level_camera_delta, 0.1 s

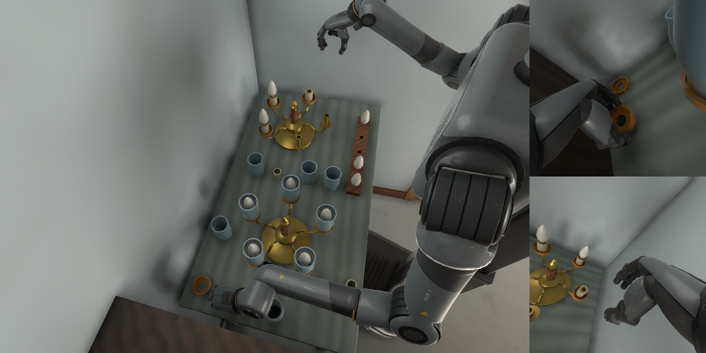R 179 688 925, 1 100 1, -84 0 55, 50, tips 17 13 123, 27 80 124, 6 80 125, -13 41 67. L -187 977 154, -1 100 1, 99 1 -17, 51, tips 17 -13 123, 27 -81 124, 6 -82 124, -13 -40 62. Base. Camera 1018, -7 86 51, 100 8 0

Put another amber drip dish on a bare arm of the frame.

R500500500500500500501t500500500i500500500r500500500 L503443505500501500485t501482497i499509499m500511498r500500498 B500500500
